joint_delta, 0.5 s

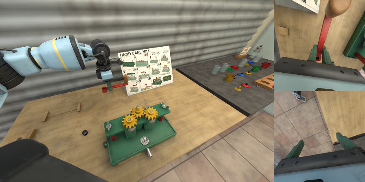R joints 2 135 38 93 129 -90 88, 491 -349 308, -1 -1 -100, 86 51 -1, 110. L joints 134 49 -101 93 -81 89 -8, 553 293 141, 1 1 -100, -78 -63 -1, 17. Torso joints 363. Base. Head 17 41. Camera 210 25 472, 72 22 -66, 29 -96 0

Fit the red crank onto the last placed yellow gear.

R501500500500500500500500 L556394541590574530704483 B500500500
